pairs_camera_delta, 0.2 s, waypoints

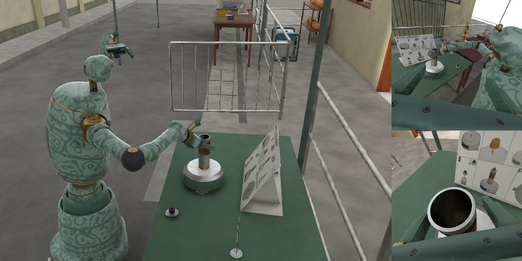R 55 64 1687, 71 28 65, 53 40 -75, 90. L -415 -408 1909, 49 60 -63, -86 24 -44, 110. Base. Camera 1048, 0 -89 -46

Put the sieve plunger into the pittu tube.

R: position x=+0 y=-1 z=+0 rotation rx=-0.7 ry=+0.1 rz=+0.0 | L: position x=-1 y=+0 z=-1 rotation rx=+0.1 ry=-0.2 rz=-0.2 | base forward=+0 left=+0 turn_left=+0.0
